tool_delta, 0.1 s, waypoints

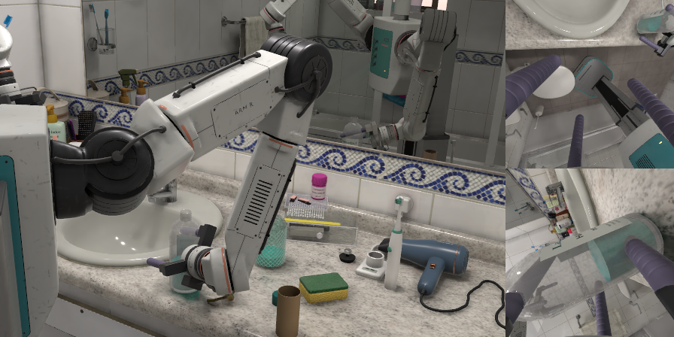R -150 618 1179, -52 31 80, 56 83 4, 101. L -487 414 1229, 27 95 -15, 92 -30 -26, 116. Camera 1551, 1 33 95, 100 -4 0

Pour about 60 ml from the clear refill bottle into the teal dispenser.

R501500500499500499493 L499500500500500499500
